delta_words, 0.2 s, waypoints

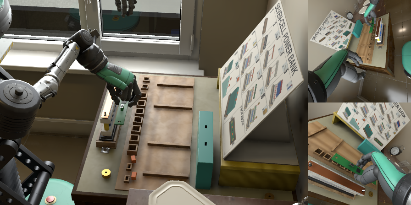R -82 792 1028, 5 100 -2, 99 -5 -12, 22, tips 15 28 124, 24 65 126, 7 65 126, -10 43 56, -22 41 51. L -104 691 1403, 0 100 0, -54 0 84, 28, tips 15 -25 125, 24 -68 126, 6 -68 126, -10 -40 66, -22 -39 60. Base. Camera 1714, 0 61 79, 100 0 0

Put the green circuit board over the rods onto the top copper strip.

R left 30 up 10 away 35 cw 2 close 15t501508498i500497500m499496498r500499500l500500500 L up 1 ccw 1t499500500i500500500m500500500r500500500l501500500 B501500500
